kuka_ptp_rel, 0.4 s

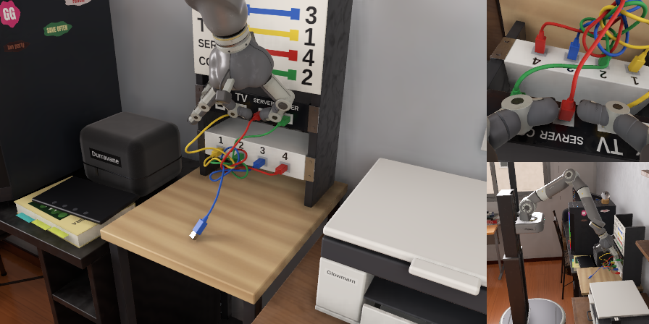R joints 4 54 -37 100 -81 -45 -5, 661 -293 186, 46 1 -89, -16 98 -7, 17, tips 0 -21 158, 30 125 157, 0 19 160, -30 124 157. Torso joints 912. Camera -59 -725 495, 76 49 -44, 54 -84 0

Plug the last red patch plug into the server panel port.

PTP_REL {A1 0.93, A2 -0.81, A3 0.42, A4 1.46, A5 0.00, A6 -0.92, A7 2.44}
GRIP(16.7)
